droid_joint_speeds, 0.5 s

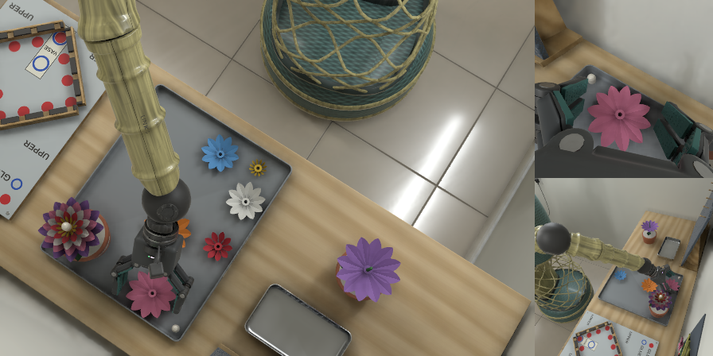R joints 119 16 24 88 -133 -23 -68, 999 -181 37, 73 2 -68, 2 -100 0, 110. Torso joints 564. Camera 985 50 1382, -20 -6 -98, -32 95 0

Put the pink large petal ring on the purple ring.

[0.00, 0.00, 0.00, 0.00, 0.01, -0.01, 0.01, 0.12, 0.000]
